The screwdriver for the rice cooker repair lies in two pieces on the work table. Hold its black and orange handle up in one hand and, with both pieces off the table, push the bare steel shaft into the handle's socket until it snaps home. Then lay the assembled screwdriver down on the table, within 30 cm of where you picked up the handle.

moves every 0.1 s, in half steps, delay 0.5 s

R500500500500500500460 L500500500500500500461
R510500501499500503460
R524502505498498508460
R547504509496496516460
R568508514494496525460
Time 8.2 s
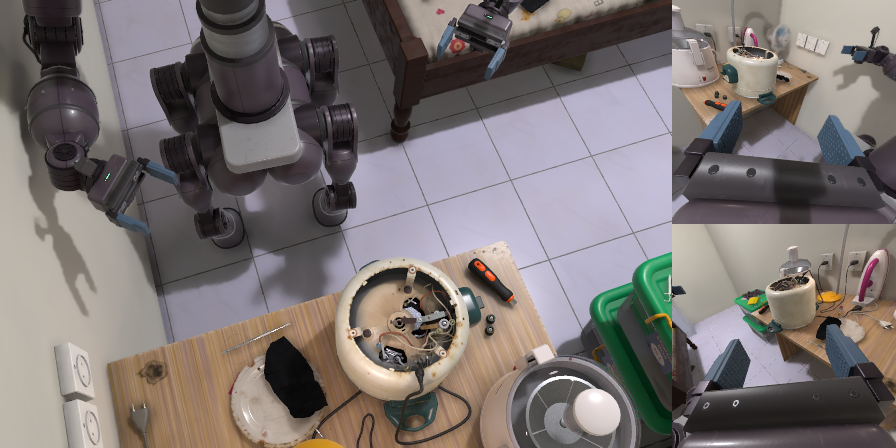C567 R421756369592508462462501408094e355761469 L559756444449506414414501551094e547724557

R582508514491496528500
R590508515492496530500e533512474
R589510518493494532500e548516475
R586508517492494530500e552514474
R570506513494496525500
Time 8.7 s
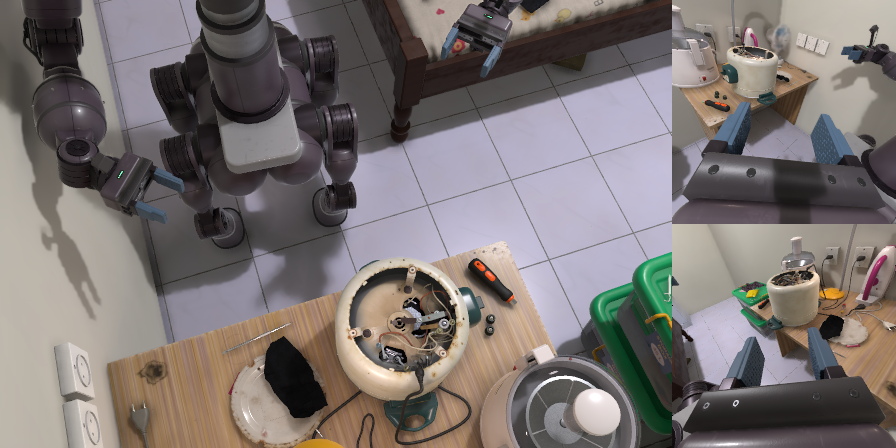C567 R428757371592515464464495407054e355761468 L559756444449506414414501551069e547724557

R549506508495498519500
R528504504497498511500
hold
hold
R498500501
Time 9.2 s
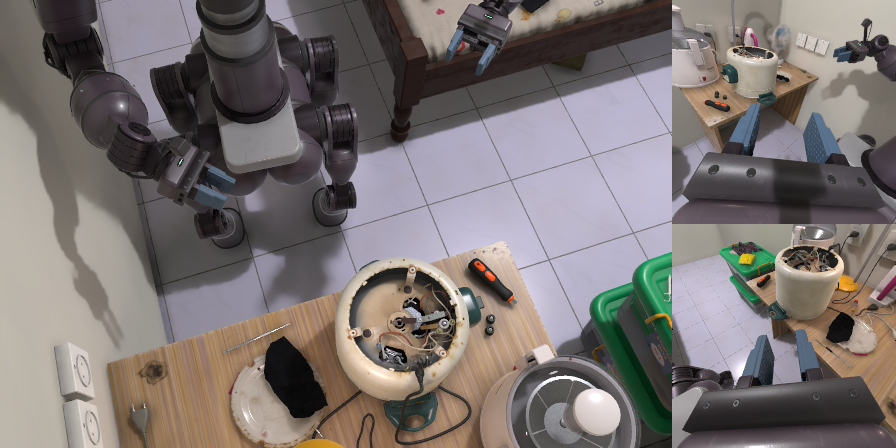C567 R451759375587536466472479406030e364764461 L559756444449506414414501551055e547724557

hold
R500502500 L500502500
R500514500501500502500e511514507 L500512500e487520498
R501532502e522530515 L498528501503500501500e475540494
R501548502503500501500e524542518 L500544500e469552490
R500556500e523544519 L500554500e470556485
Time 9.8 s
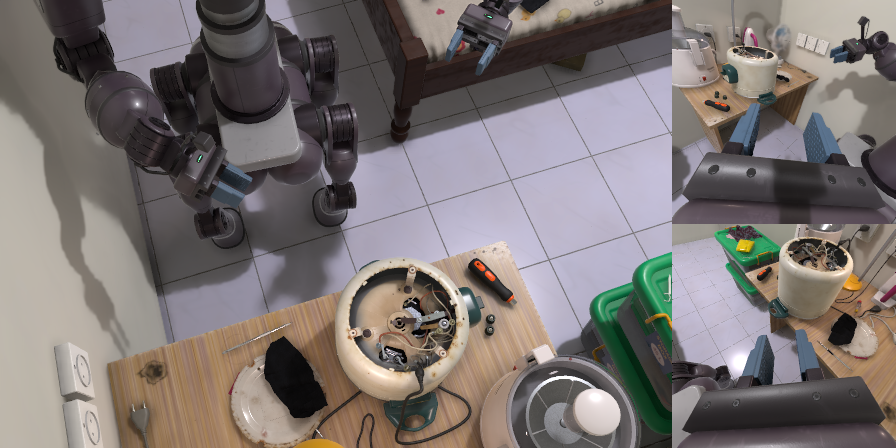C567 R456760376584542466474476407030e370765459 L559756444449506414414501551055e547724557

R498554501e518542515 L501552502e473552486
R500546500500500500500e516542512 L500544500500500500500e476544486
R500540500e516540507 L500540500e480540486
R500538500e516540507 L500540500e479540487
R500536500e516540507 L500538500e477542484
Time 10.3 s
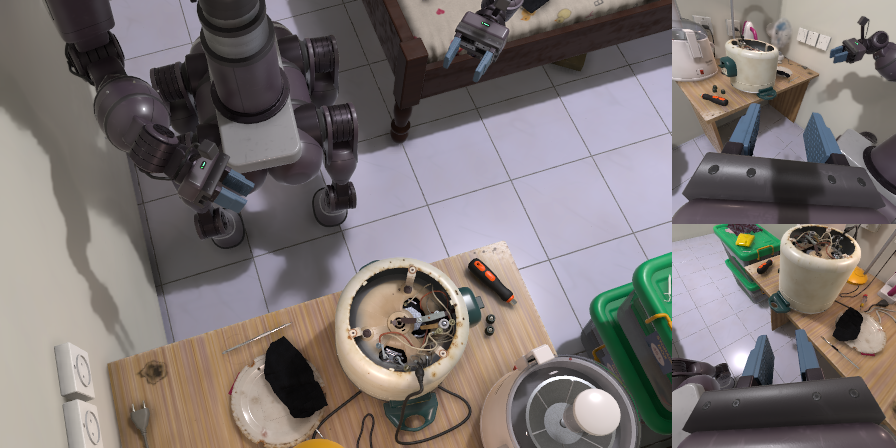C567 R456768376584543467474477406030e373771462 L558763444449508415414500551055e542731555

R501528497497500499500e519540505 L499530498e474540483
R502510496e521532504 L501516497497500499500e478534485
R501496497497500499500e515514503 L501502497e485520490
hold
hold
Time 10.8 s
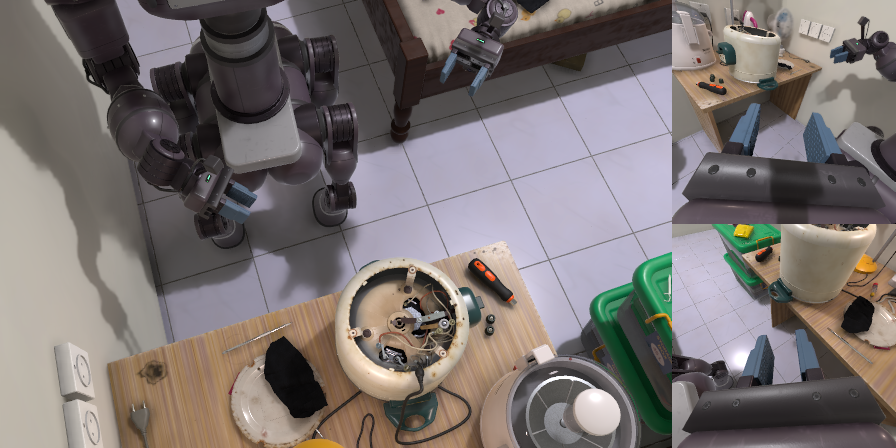C567 R456780377584543467474477406030e377782465 L559776445449508414414500551055e536743551

L500504500
hold
R502502496 L501504495501496502500
R504502491502498503500 L503508482502490503500
R509502481504496507500 L505516465505484504500
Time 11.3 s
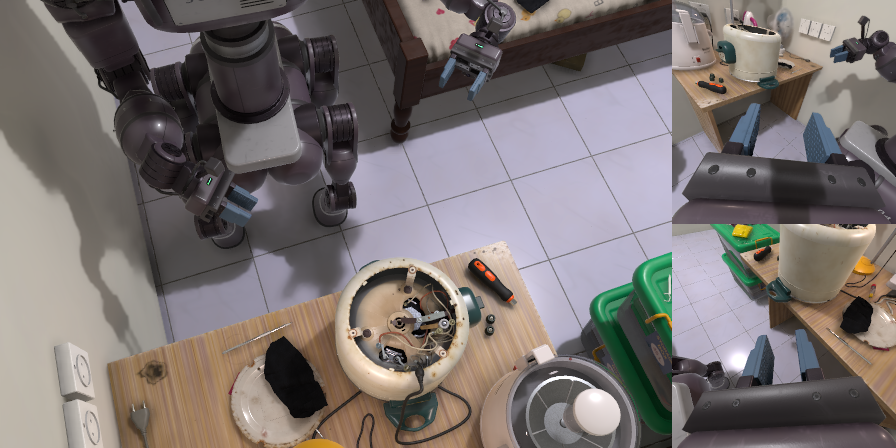C567 R456782376584542466474475407030e382788466 L559778444449507414414501551055e531750548

R513500471506496510500 L507524449507474508500
R516502463508494514500 L509530439509468511500
R518502455510492517500 L510532434511466510500
R519502449511490519500 L512532433511464510500
R520504447511488519500 L513532435511464510500
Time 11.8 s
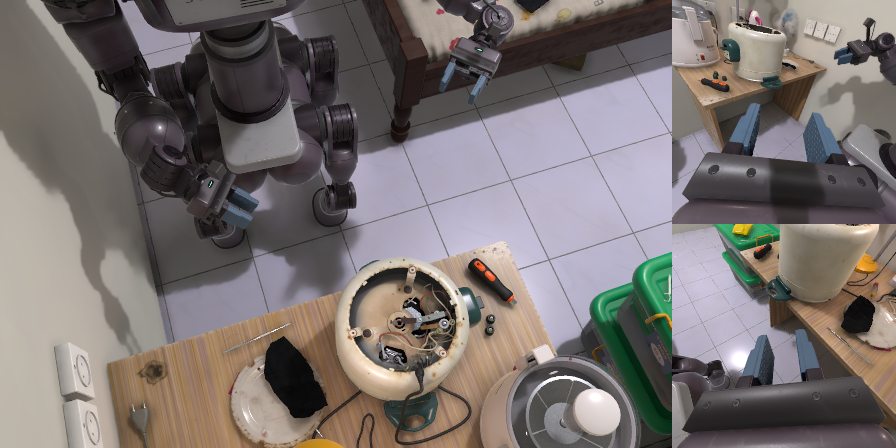C567 R457782374584544467476476406030e382788464 L559779441453507412412499547055e531751548

R514508445512486516500 L511532436511464510500
R508512442511484515500 L512532433511464510500
R501514446509484511500 L511528436511468507500
R494514455507486508500 L510522446510472506500
R493516460506486506500 L510518450510476506500
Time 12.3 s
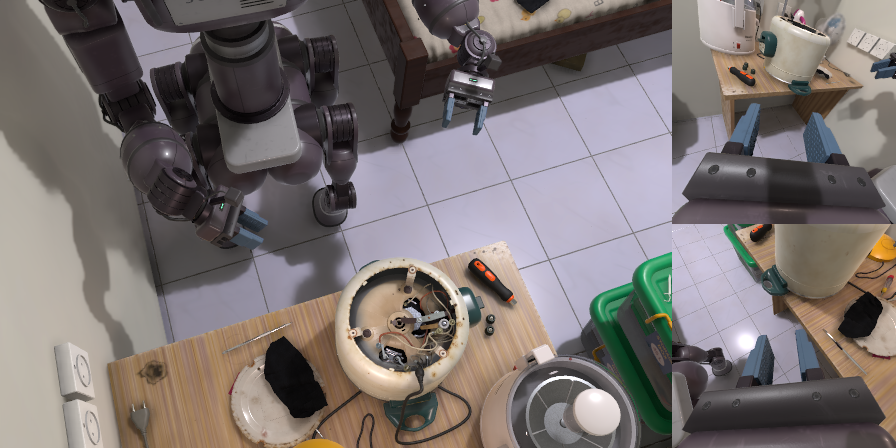C567 R462783363578558477486481403030e386790445 L562787424480512403403487518055e528759542

R490518464505486504500 L509514448510478506500
R489520462505486504500 L513514446511476503500e639454437
R485520462505486504500 L515516450513476502500
R480522458504482502500 L514516441517474502500
R477528453505480501500 L518516427522472501500
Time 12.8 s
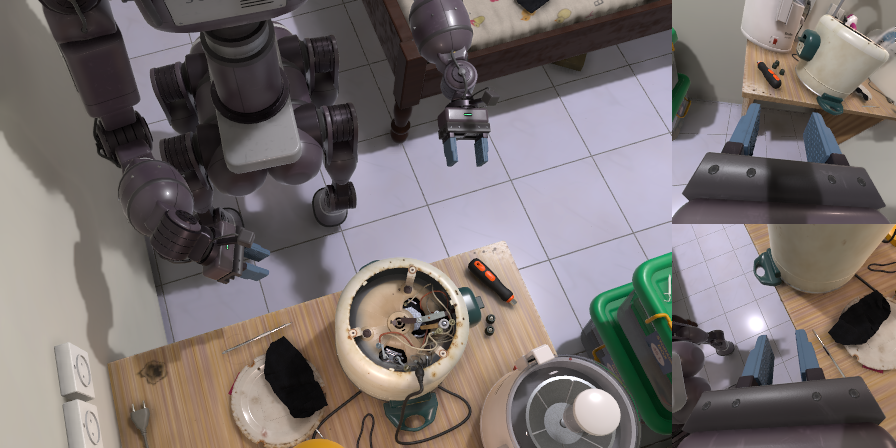C567 R463786349574567493501489401030e388788422 L565795408508520402403479488055e537763534

R475532450507478500500 L520516419524472502500
R472532449505478501500 L521510416526472501500
R473532453504478500500 L520506414528472500500
R474530455504480500500 L520506414531474501500
R478524462504484500500 L518506420529476502500
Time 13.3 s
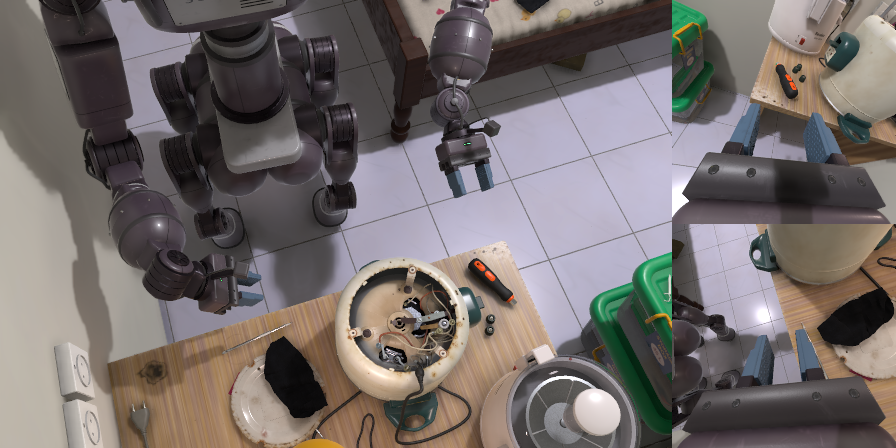C567 R459792339571570508517493402030e386784409 L568799392528533410409479464055e569754517

R483516471503488501500 L517504425526476501500
R488512484503490501500 L512504442521482500500
R493508488 L507500461513490499500
R496504493500498500500 L503500482507494500500
hold
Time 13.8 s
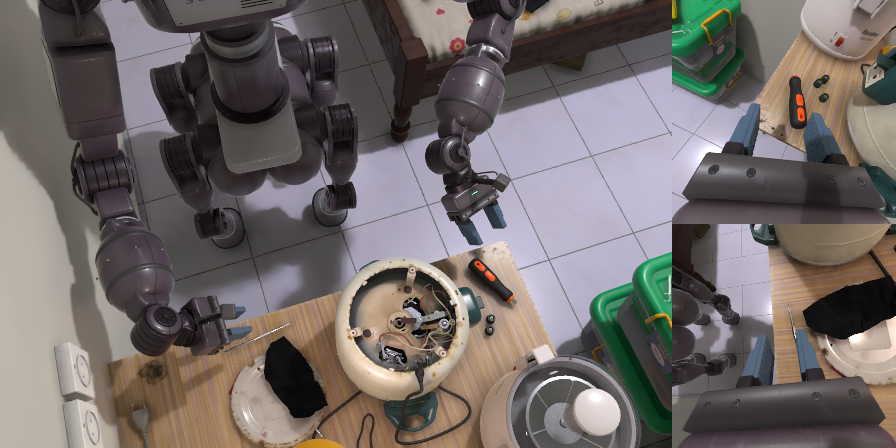C567 R452800326568569525536499407030e385776394 L574802370548553430421491439055e580757485

hold
hold
hold
L500500500
hold
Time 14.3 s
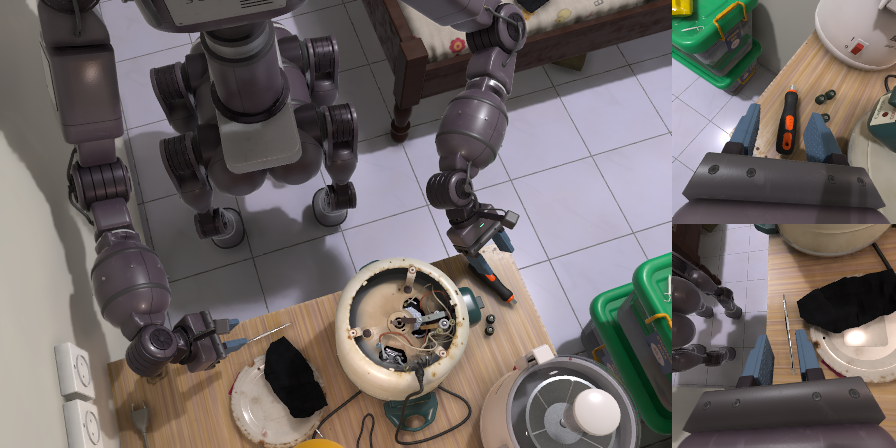C567 R450802322567568531542500409030e386772387 L576802358555562444429500430055e578760465

R500510500 L494502494500502500500
R503522501 L485508486500506500500
R505538501501502502500 L490524478
R507552500 L505544474e478518483
R508556502498502501500 L513554479500502500500
R508548502 L513554486
R506536503 L507542492
R503524501 L504526495
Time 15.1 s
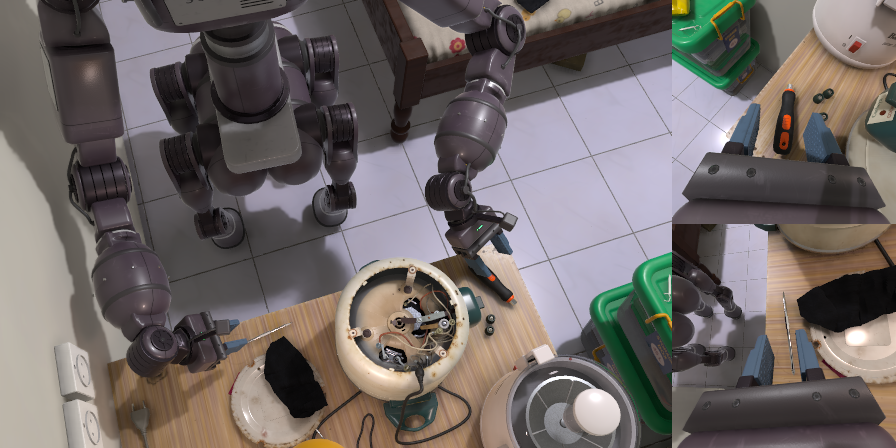C567 R450805322567568531542500409030e386772388 L574803357554562443428500431055e578760464

R501512502 L502514499
hold
hold
hold
R501506502
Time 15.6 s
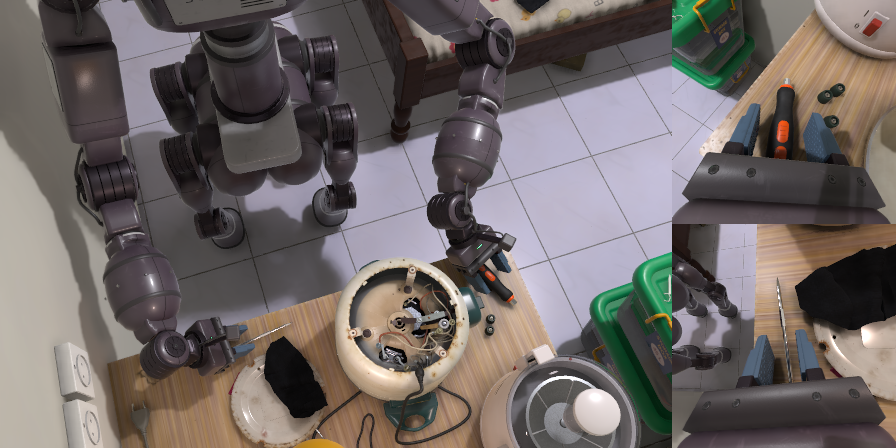C567 R452817323566569530540500409030e390772388 L576816352553562442427500432055e573764460

R501504502500500500470 L499502498500500500460
L499502498500500500460
L499502498500500500460
hold
L502502499502500499460
L503502501502500499469
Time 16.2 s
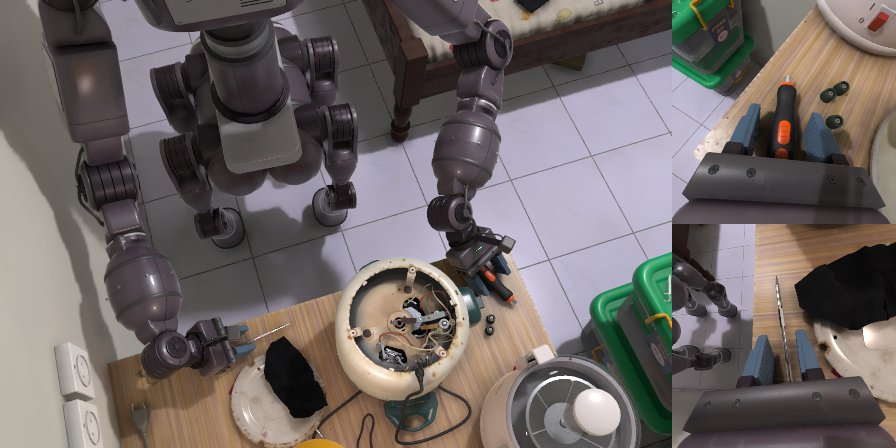C567 R452818323566569530540500409030e390772388 L577817352553562442427500432055e572765459

hold
hold
R502502499 L503500501
R501490497 L501488502
R499474498 L500472504
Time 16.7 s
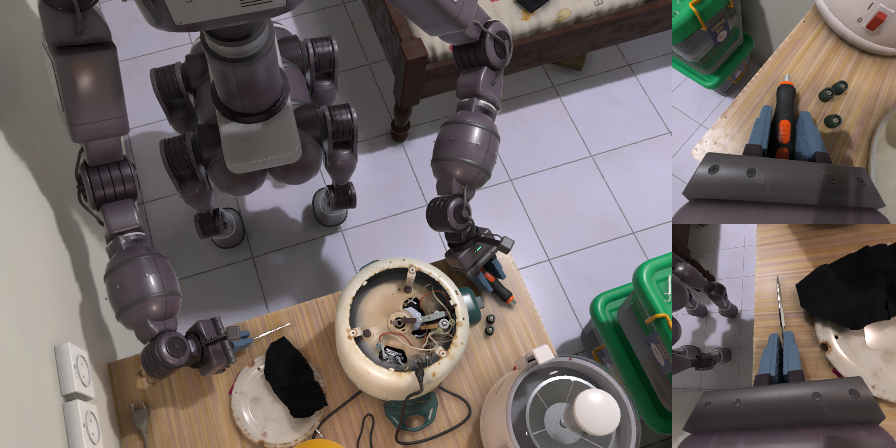C567 R452818323566569530541500409005e390772388 L576817352553562442426500432030e572765459

R496452498 L498450504
R492442498 L494442506
R492450498 L496450505
R496464500 L496466505
R500480500 L498482501
hold
L500500500
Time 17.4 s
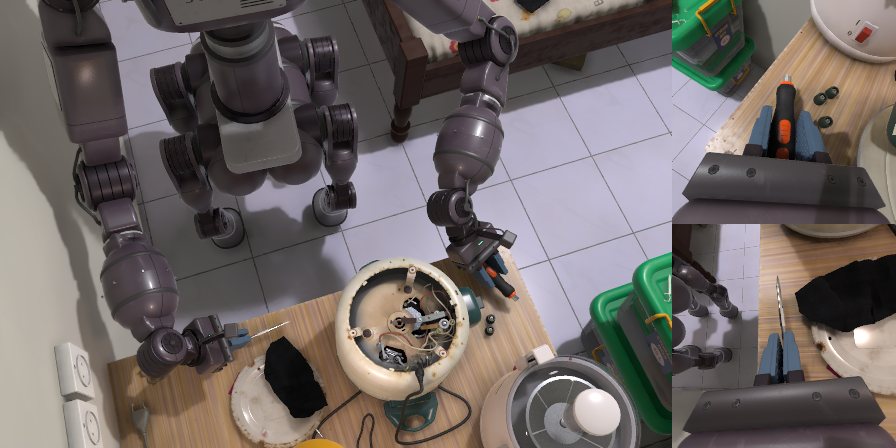C567 R452810322567569529540500408005e388772389 L576810352553562442427500432030e574763460

hold
L497500502498500501500
R506500503499496498500 L484500509498506504500
R513498506495492496500 L467496519499512505500
R524494509490486492500 L445492532497520511500
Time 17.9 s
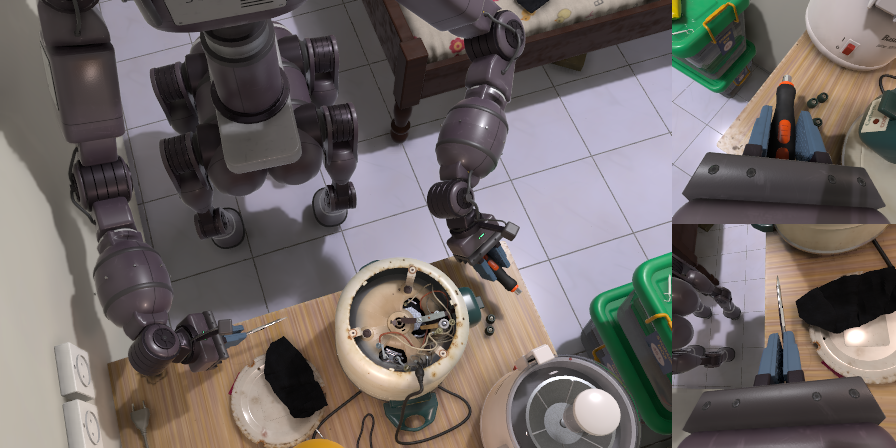C567 R451804322567569529540500409005e387772388 L575803353553562443427500432030e577760461

R531492514488482488500 L425492542496526514500
R538492517486478485500 L415490549496532516500e511492554
R540492516486476485500 L412488551494534517500
R540490516486476485500 L411488550494532517500
R540488516484476484500 L412490547495532519500
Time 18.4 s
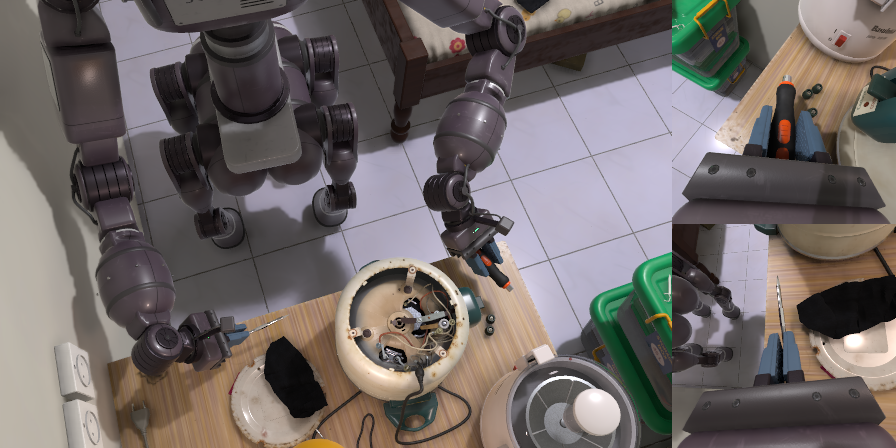C567 R453803323567568530544497410005e387772388 L570802356548563439423497437030e578760464

R536490518484474484500 L413492546495534519500
R534490519486474485500 L418492541494534517500
R533492520486476485500 L420494537494532517500
R533492520486476485500 L422496534494532517500
R533490520485476486500 L427496529494534517500
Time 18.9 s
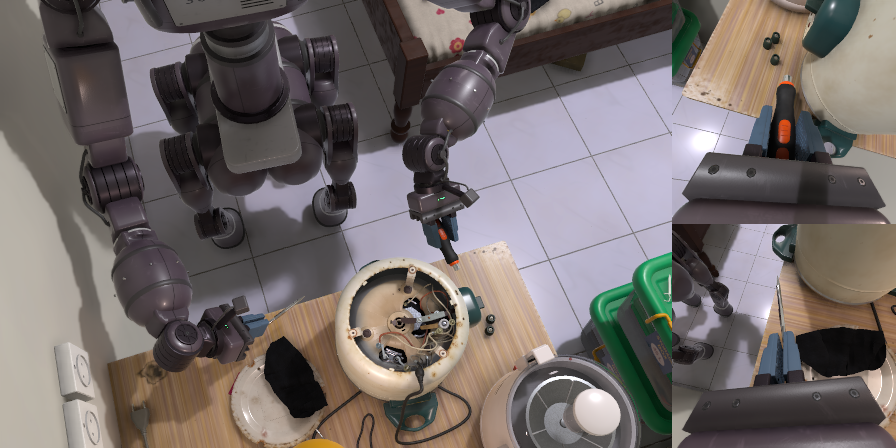C567 R463801327569563537560479423005e392772387 L547799369518564426410481461030e581757477

R530490520485476486500 L429498525494534517500
R529492522486476485500 L430498522494534517500e508490490
R529492525486474485500 L433498520494532517500e509490483
R530492527486474485500 L437500518496532516500e511488475
R530492527486476485500 L442500515495530515500
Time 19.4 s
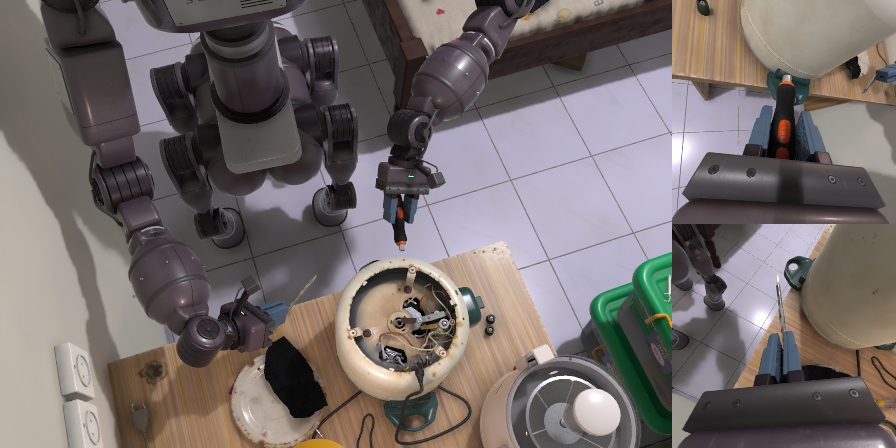C567 R472798332568558545572460443005e397771387 L525797379485560422407465491030e583753484

R528494532488482488500 L454498513495524512500
R523494535492486491500 L468500509498516508500
R515496530 L485500506499508505500
R509500520
R504502511
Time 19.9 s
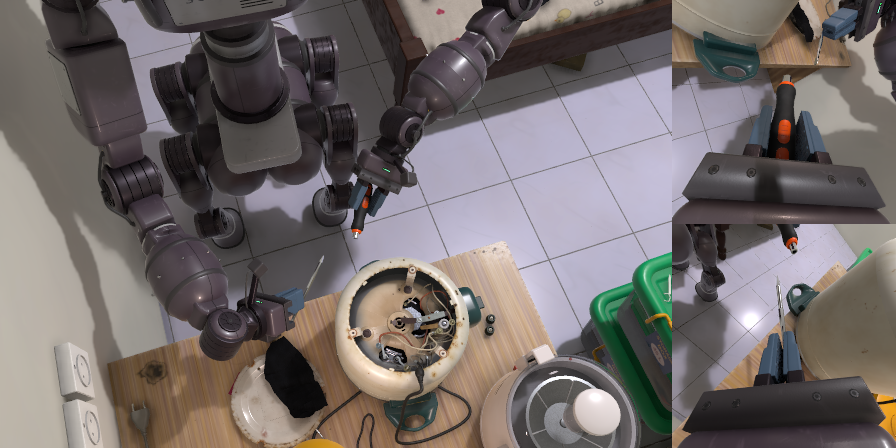C567 R480796339565555553575443467005e402770386 L507796385453551428415451521030e586750481

L500500500
hold
hold
R507500500
R514502501
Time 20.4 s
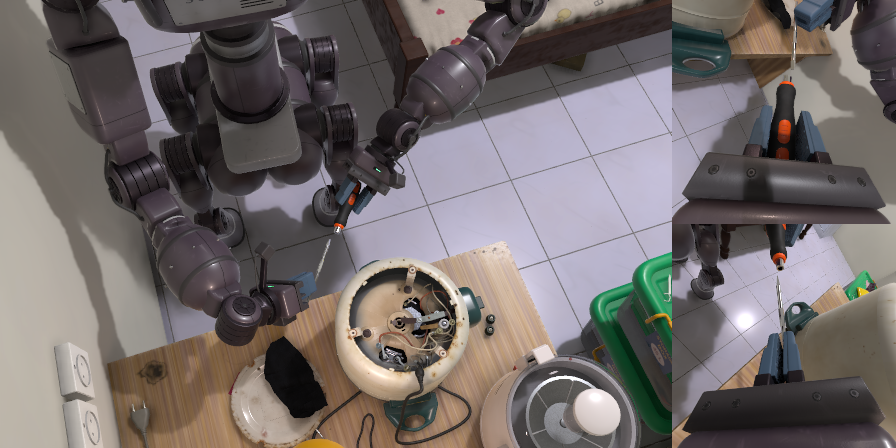C567 R485795346563554555574438476005e404772389 L501796387443546432421447530030e587749477

R515502505
R507500508498500501500
R502500508
R501500506
R501500506
hold
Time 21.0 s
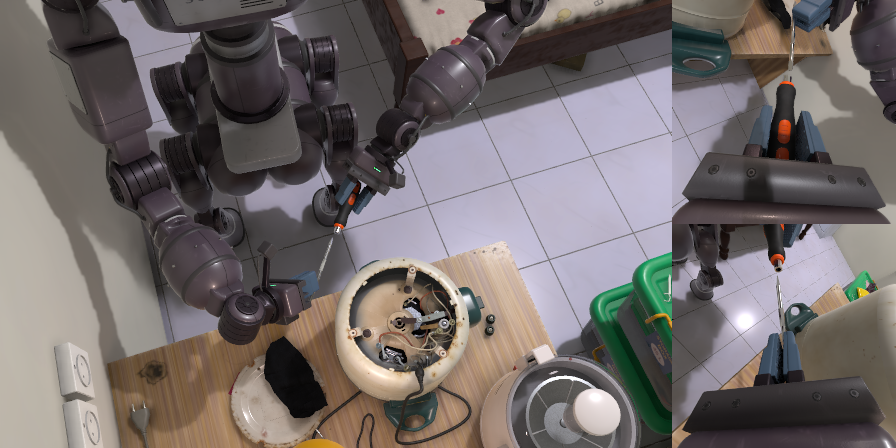C567 R487795347563554555574438476005e405772390 L501796387443546432421447530030e587749477

hold
hold
R500498500
R501498502
R503498505
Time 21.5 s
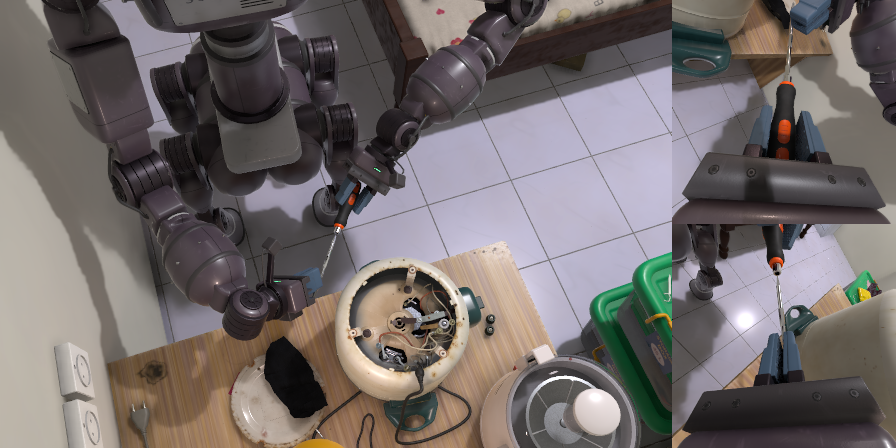C567 R488795348563555555575438476005e405773391 L501796387443546432421447530030e587749477

R504500507
R502500508
R502500508
hold
R501500502
hold
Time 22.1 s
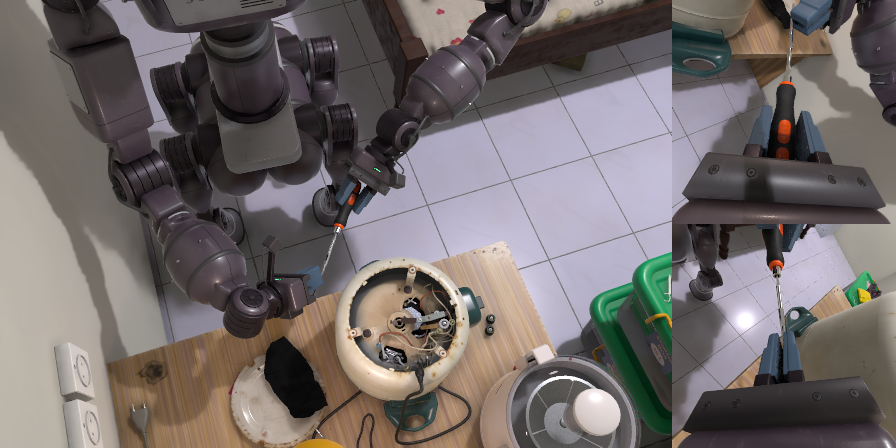C567 R488795349563555555575438477005e405773391 L501796387443546432421447530030e587749477

hold
R502500508
R505500516
R507500519
R507500519
R507500517
R505500513
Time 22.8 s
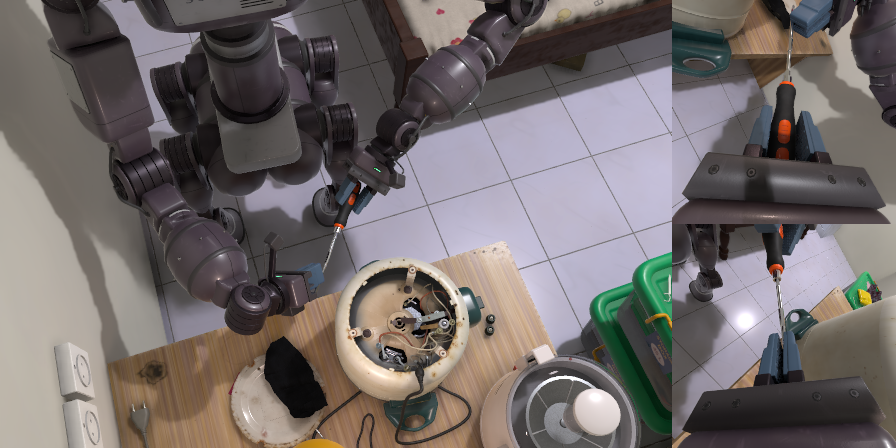C567 R489795350563555555575438477005e405774392 L501796387443546432421447530030e587749477

hold
hold
R500500500
hold
hold
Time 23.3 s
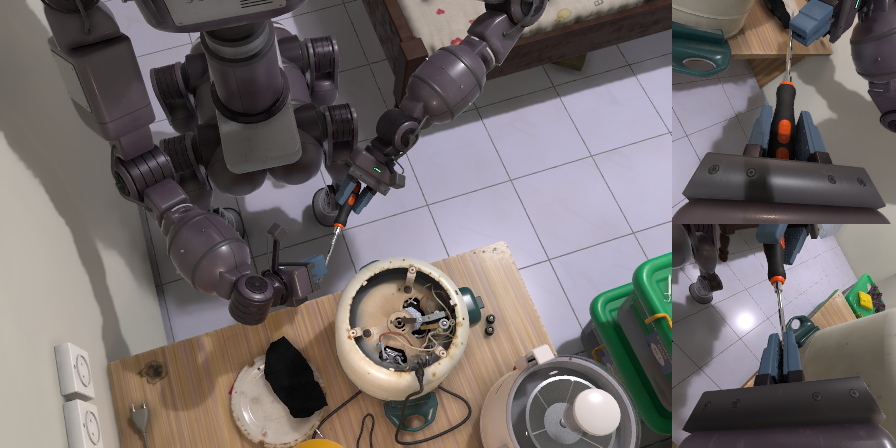C567 R490795355563555555575438477005e405776395 L501796387443546432421447530030e587749477

R502500508
R505500516
R506500518
R506500515
R505500513
R504500511
R503500512
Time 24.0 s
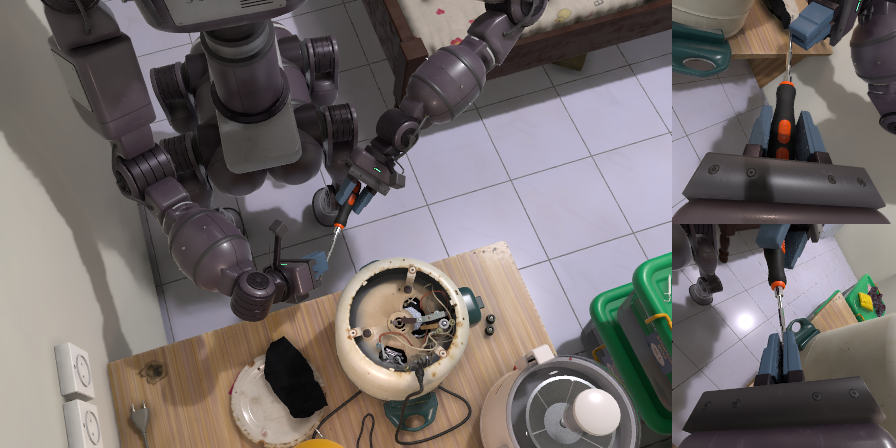C567 R491795357563555555575438476005e405776396 L501796387443546432421447530030e587749477

R504500511
hold
R501500502
hold
hold
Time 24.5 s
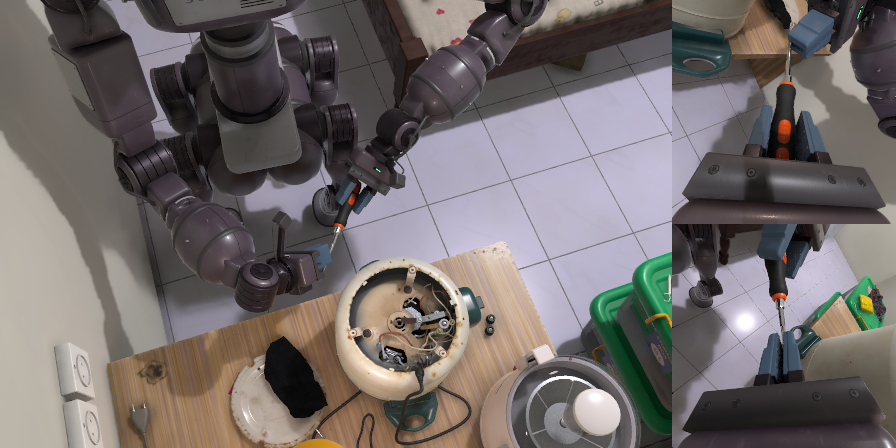C567 R492795361563555555575438476005e405778399 L501796387443546432421447530030e587749477

R503500510
R508500521
R508500525
R507500524
R510500524
R511502523
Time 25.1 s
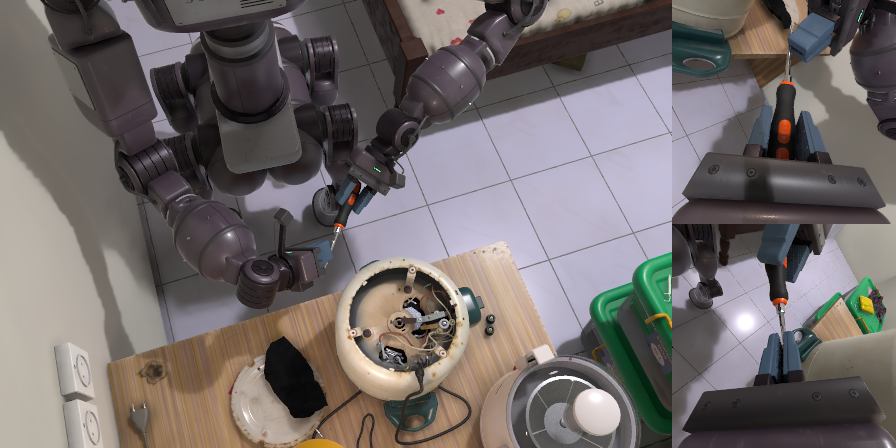C567 R493795362563555555575438476005e405778400 L501796387443546432421447530030e587749477

R510502522
hold
R510500517
hold
R509500516
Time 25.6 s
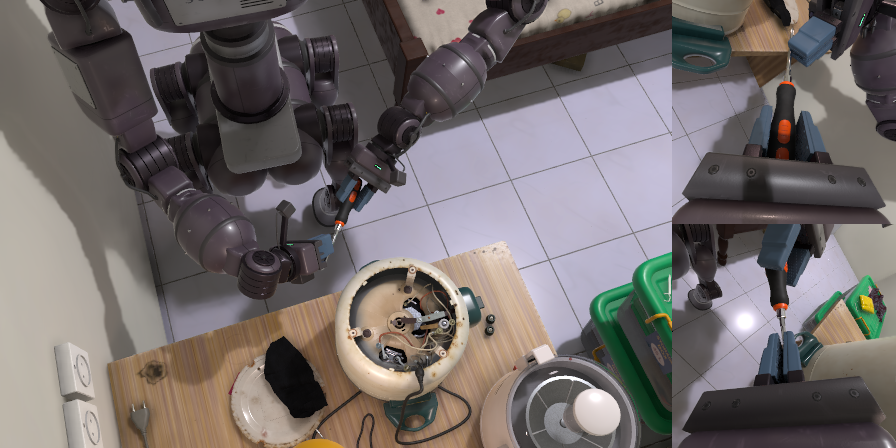C567 R493795366564556553575438476005e404780403 L502796389443546432421447531030e587748478

R506500506
R502500496
R500500493 L495500487
R498500492
R499500494 L498500497500502500500
R498500497
R499500498502498499500
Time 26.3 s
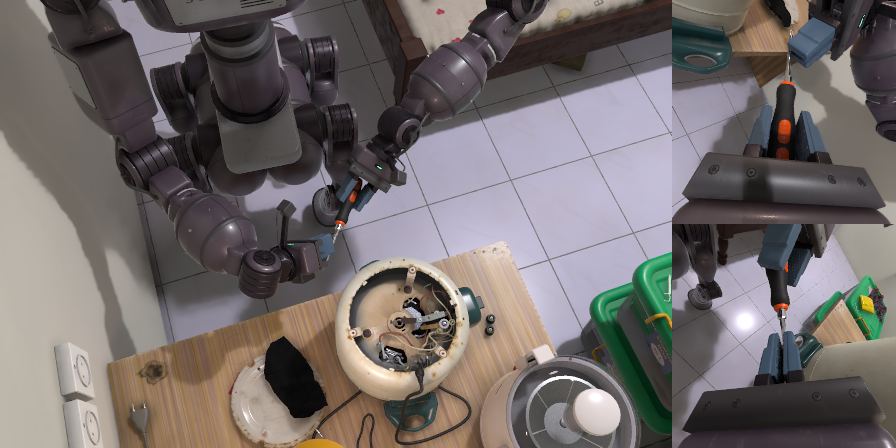C567 R493795365564556553575438476005e404780403 L502796388443546432421447530030e587748478

R499498498
hold
hold
R500500500
R499500503500500500529
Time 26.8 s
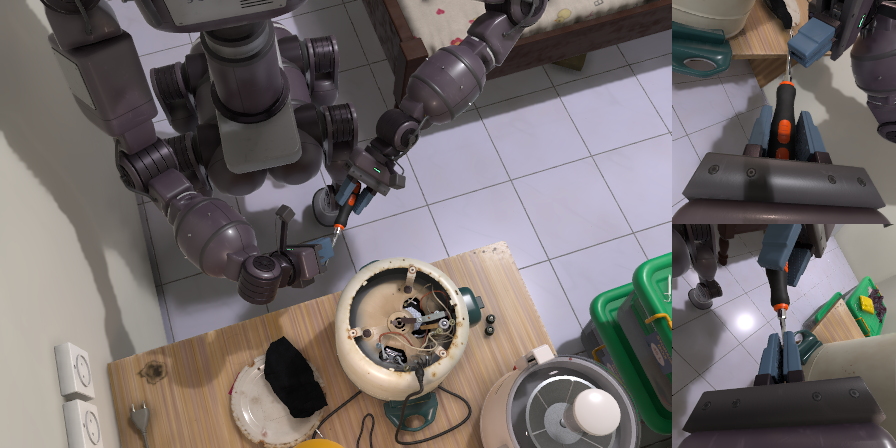C567 R493795364563555554575438476005e405779401 L501796387443547432421447529030e587749476

hold
hold
hold
hold
hold
R499498498
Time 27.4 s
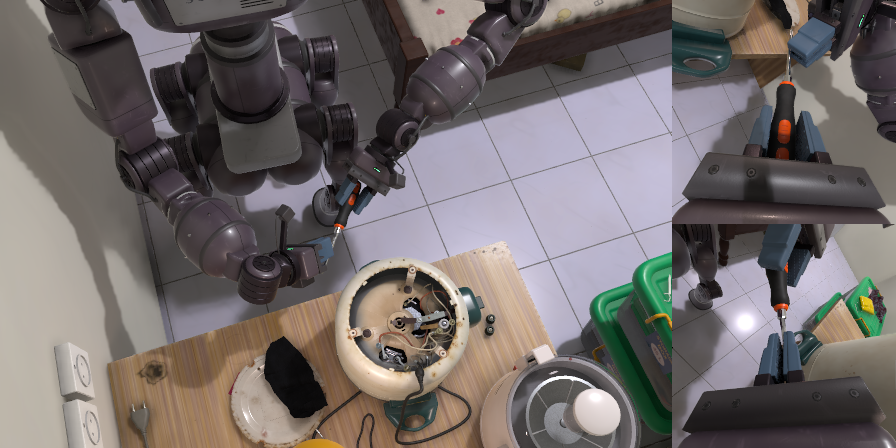C567 R493795364563555554575438476005e405779401 L501796387443546432421447530030e587749477

R490490492
R479482480
R465474465
R457468451 L503500501
R456470440 L517500506501496497500
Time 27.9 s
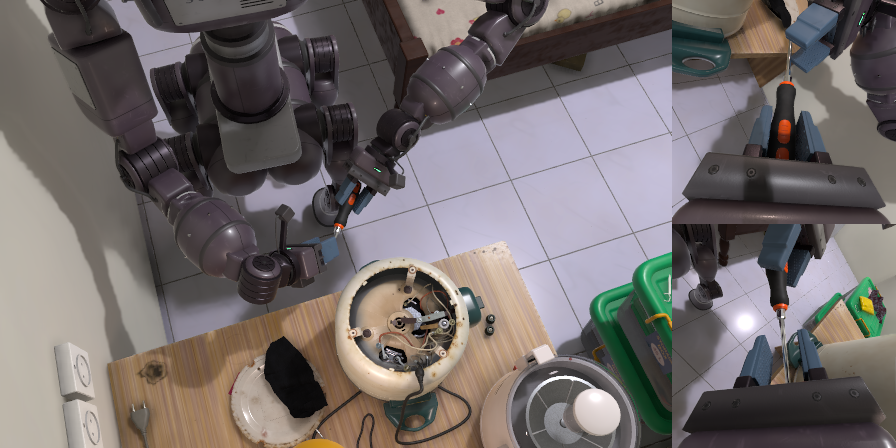C567 R493795364563555555575438476034e405779401 L501796387443547433421447530030e587748476

R459474438 L538500513502492492500
R468482449 L564500523505486488500
R478488462 L589498529505480485500
R489494481 L601498534505478481500
L605500529505476481500e509456567
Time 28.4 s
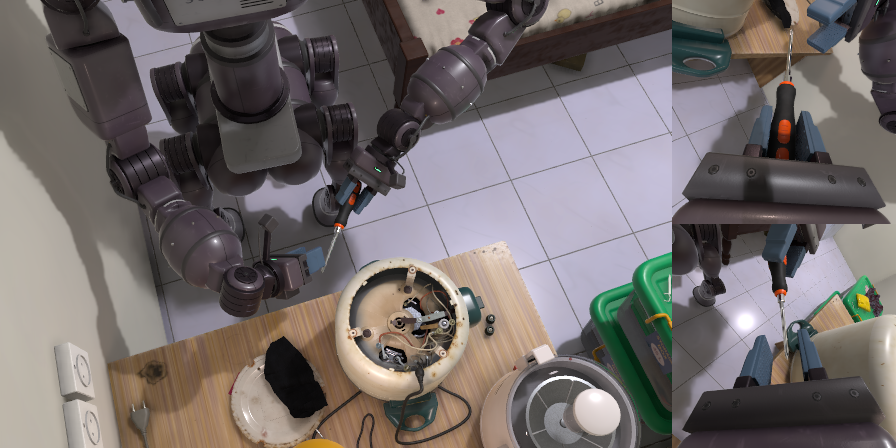C567 R485789355563555555575438476034e402777397 L502796387443547432421447530030e587748476

L610502514504474479500e505464553
L612504497505472476500e505472532
L608506471505474476500e505486504
R499500498 L601506450501474478500e503502482
L591508433500476479500e500518465
